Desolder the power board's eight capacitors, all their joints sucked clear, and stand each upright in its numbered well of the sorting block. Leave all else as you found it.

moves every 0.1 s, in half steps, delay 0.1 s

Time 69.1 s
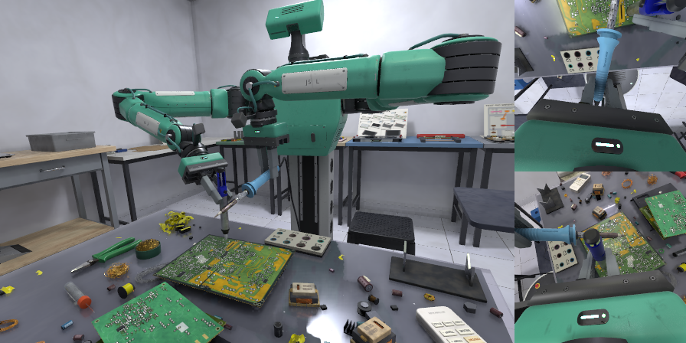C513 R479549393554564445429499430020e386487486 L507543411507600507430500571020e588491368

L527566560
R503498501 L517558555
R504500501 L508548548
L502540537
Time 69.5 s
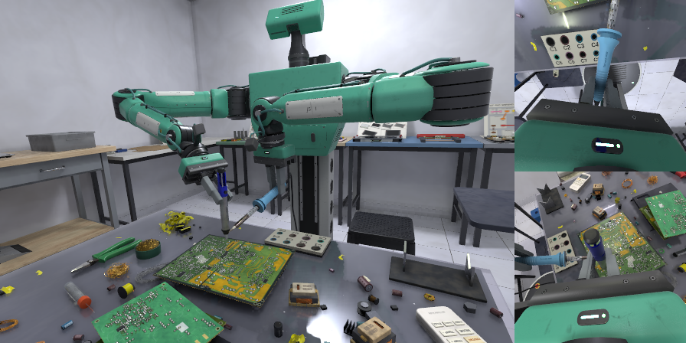C513 R479550393554564445429499430020e386488486 L511557423507600507430500571020e585499369

L498530526
L495522516
L493514509
hold
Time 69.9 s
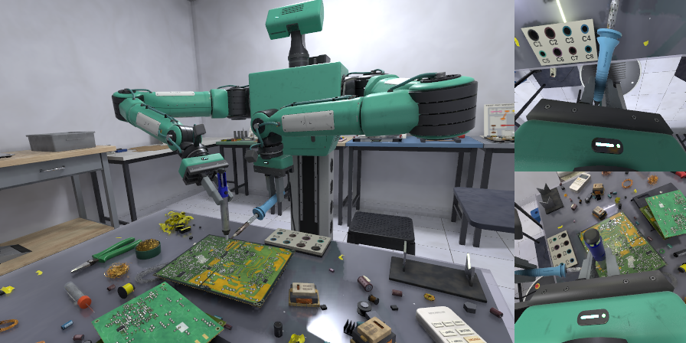C513 R479550393554564445429499430020e386488486 L510563427507600507430500571020e581503370

hold
L503498501
hold
hold
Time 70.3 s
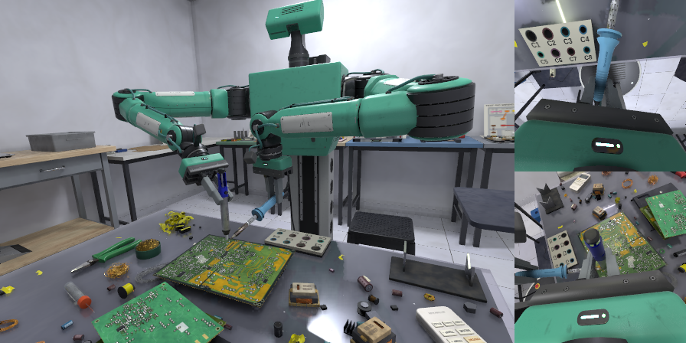C513 R479550393554564445429499430020e386488486 L510563427507600507430500571020e581503370

hold
L500502500
L500504500
L501506502
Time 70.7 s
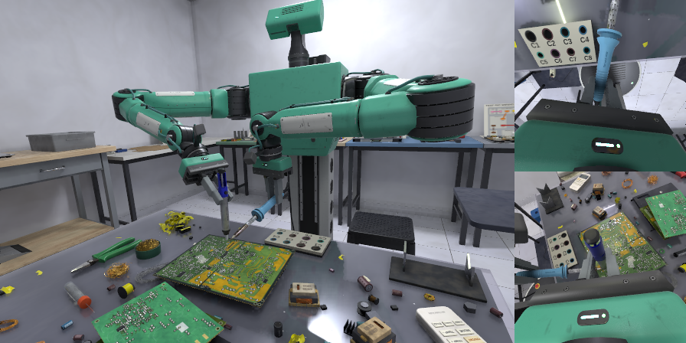C513 R479550393554564445429499430020e386488486 L509563427507600507430500571020e581504370

L503504503
L503502501
hold
hold
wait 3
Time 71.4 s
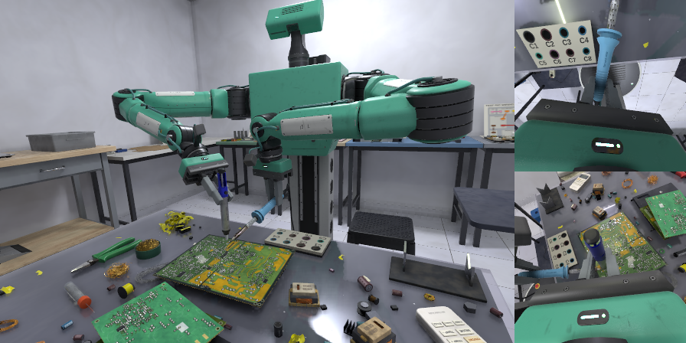C513 R479550393554564445429499430020e386488486 L509564427507600507430500571020e581504370

hold
hold
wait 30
L504494499
L514476485
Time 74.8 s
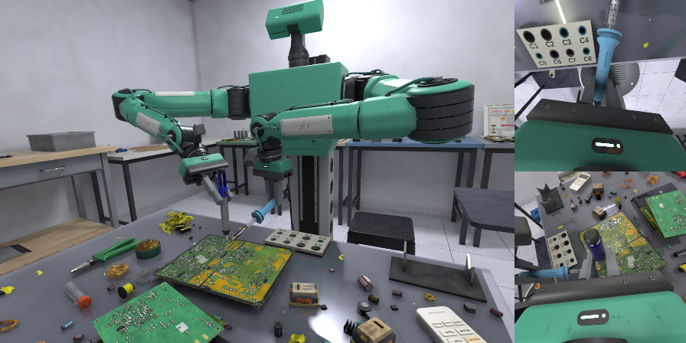C513 R479550393554564445429499430020e386488486 L509564427507600507430500571020e581504370

R503498503 L521456468e536466494
R506504506 L511446452e536460494
R510510509 L492444441e524462496
R507512508 L474448437e506468498
